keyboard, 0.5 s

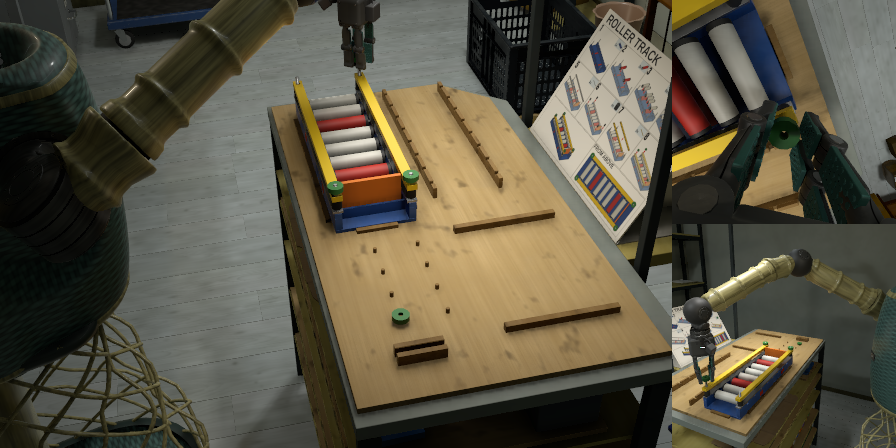R 8 849 1764, 0 100 -1, 49 1 87, 25. Base. Camera 989, -3 60 80, 100 5 0

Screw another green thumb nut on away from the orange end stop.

> a1 f3 x25
